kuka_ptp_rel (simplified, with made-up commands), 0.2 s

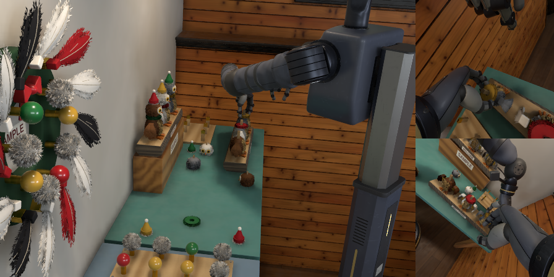R joints 64 74 -76 126 72 -49 10, 440 -219 208, 0 0 -100, 71 71 0, 14, tips 14 26 125, 15 68 125, 6 43 74, -10 41 66, -21 39 59. L joints 66 -9 -75 42 86 -56 -46, 576 -169 112, 0 0 -100, -7 100 0, 35, tips 15 -19 124, 24 -69 125, 6 -68 125, -10 -42 56, -22 -42 51. Torso joints 786. Base. Camera -634 1416 775, 62 -69 -37, -73 -68 5

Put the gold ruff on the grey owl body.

R: GRIP(14.4)
L: PTP_REL {A1 0.00, A2 -0.02, A3 0.02, A4 -0.05, A5 0.00, A6 -0.01, A7 -0.03}
L: GRIP(40.2)
L: SET_thumb({thumb_x -0.1, thumb_y 8.4, thumb_z 0.6})
L: SET_index({index_x 0.4, index_y -5.5, index_z 0.5})
L: SET_middle({middle_x 0.1, middle_y -5.4, middle_z 0.7})
